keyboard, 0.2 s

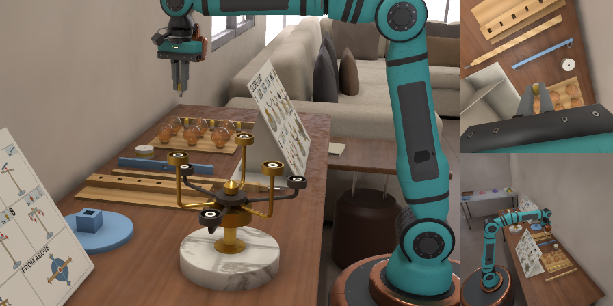R -129 302 1442, 0 100 1, -92 0 39, 13. Base. Camera 537, 1 32 95, 100 -2 0

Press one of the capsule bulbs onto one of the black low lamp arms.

> d8 r7 s48 x13
